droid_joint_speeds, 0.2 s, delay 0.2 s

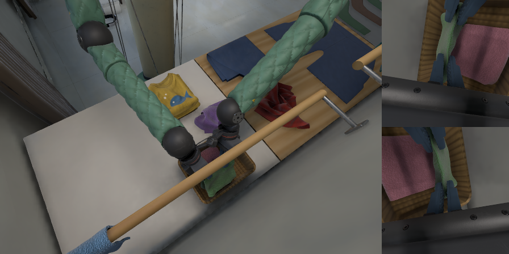R joints 39 -9 -39 59 31 -62 -91, 900 264 110, 29 49 -82, 74 43 52, 8. L joints 65 49 -99 92 34 -46 7, 861 329 110, 57 1 -82, -74 -44 -51, 8. Torso joints 935. Base. Camera 1031 163 798, -42 6 -91, 4 100 5

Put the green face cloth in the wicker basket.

[-0.05, 0.04, -0.01, 0.07, 0.05, -0.13, 0.00, 0.96, -0.03, 0.00, -0.01, 0.03, 0.07, 0.00, -0.01, 0.95, 0.000, 0.000, 0.000, 0.00]
